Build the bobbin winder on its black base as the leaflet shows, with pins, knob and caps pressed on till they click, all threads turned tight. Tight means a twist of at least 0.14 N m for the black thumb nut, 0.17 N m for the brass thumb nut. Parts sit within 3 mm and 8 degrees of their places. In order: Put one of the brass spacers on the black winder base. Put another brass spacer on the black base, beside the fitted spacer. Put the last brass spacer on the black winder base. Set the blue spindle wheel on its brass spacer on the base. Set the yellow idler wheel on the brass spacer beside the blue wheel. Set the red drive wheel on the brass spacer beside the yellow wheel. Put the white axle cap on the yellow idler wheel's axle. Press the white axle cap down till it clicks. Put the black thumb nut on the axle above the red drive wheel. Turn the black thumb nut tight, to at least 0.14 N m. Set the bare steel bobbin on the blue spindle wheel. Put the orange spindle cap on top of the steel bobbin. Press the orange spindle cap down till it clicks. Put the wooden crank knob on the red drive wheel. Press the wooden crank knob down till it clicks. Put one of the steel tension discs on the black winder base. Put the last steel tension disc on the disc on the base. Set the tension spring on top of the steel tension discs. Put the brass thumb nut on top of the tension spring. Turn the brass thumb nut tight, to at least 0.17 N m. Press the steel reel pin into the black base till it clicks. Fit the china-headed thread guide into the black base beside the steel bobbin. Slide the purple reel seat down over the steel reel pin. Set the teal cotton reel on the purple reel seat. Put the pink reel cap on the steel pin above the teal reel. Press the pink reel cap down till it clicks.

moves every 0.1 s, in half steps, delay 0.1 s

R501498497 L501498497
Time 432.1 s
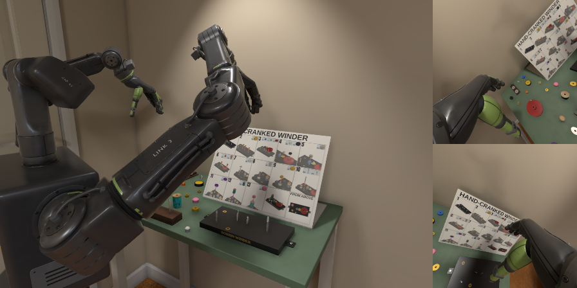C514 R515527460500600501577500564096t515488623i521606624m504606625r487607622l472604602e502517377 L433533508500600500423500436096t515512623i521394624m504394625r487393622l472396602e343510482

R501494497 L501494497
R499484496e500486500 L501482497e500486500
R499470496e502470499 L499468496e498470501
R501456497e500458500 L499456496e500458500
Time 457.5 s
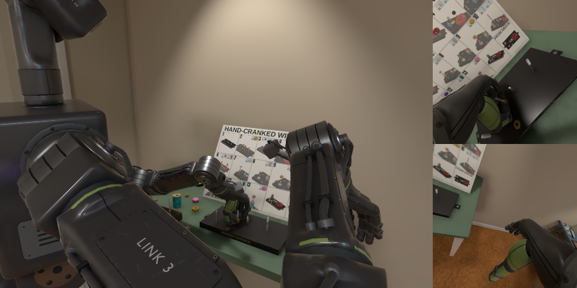C514 R553574359500600500584500554096t515488623i521606624m504606625r487607622l472604602e510546276 L515612443500600500425500434004t517467606i519441607m507455565r490458557l478459552e433589465

Lt500504501i499497500
L499498501t500506501i500495500
Lt500504500
Li500497500
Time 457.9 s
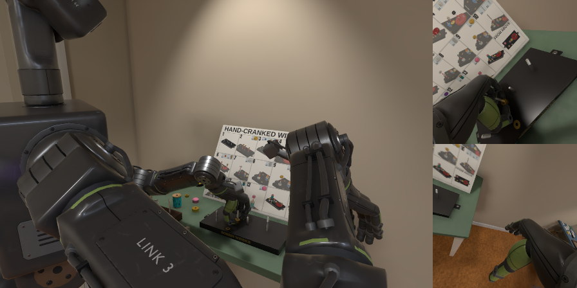C514 R553574359500600500584500554096t515488623i521606624m504606625r487607622l472604602e510546276 L515612443500600500425500434009t517470607i518438607m507455565r490458557l478459552e433589465

Lt500501499
L497496500t500499500
L497484500i499499500m500501503r500500502l500500502
L497468503t500502500i499497500m500501505r500501504l500501504
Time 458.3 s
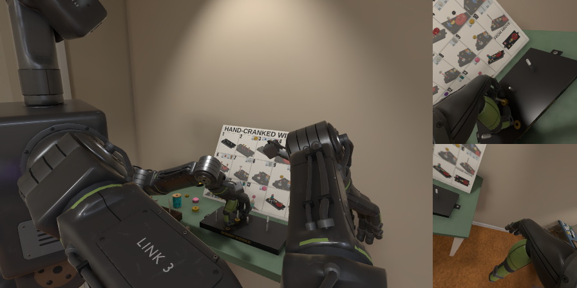C514 R553574359500600500584500554096t515488623i521606624m504606625r487607622l472604602e510546276 L515612443500600500425500434012t517472606i518435607m507455565r490458557l478459552e433589465

L491448511500502500500i499497500m500500506l500501503
L479438521501506501500m500500506l501502503
L459454547500510500500i500499500r500500502l501501504
L439480570500514500500m500500503r500500502
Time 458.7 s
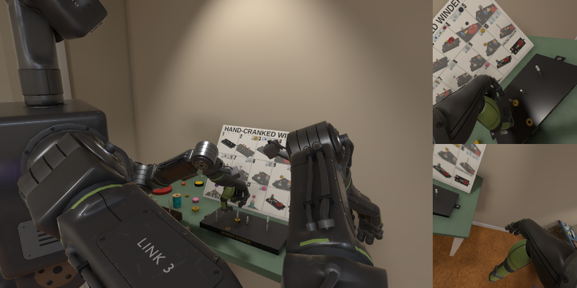C514 R553574359500600500584500554096t515488623i521606624m504606625r487607622l472604602e510546276 L512601446500600501423500436015t517474606i517432608m507456572r490459561l478461556e435586467

L429496582500516500500r500500502l500500502e408490566
L429498582500516500500r500500502l500500501e401482564
L430498581500516500500r500500502
L431496582500518500500
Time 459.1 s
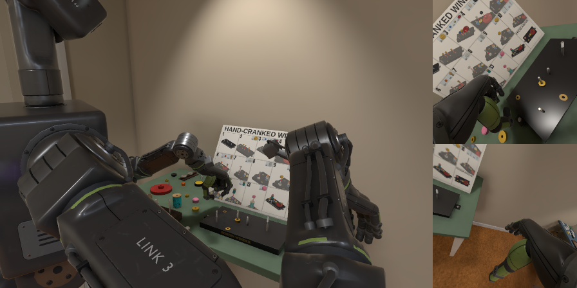C514 R553574359500600500584500554096t515488623i521606624m504606625r487607622l472604602e510546276 L498600464500600501416500446015t517474606i517432608m507456574r490459564l478461559e417583480

L431498582500518500500r500501501
L429498582500516500500r500501501
L429496582500516500500
L430498581499516501500
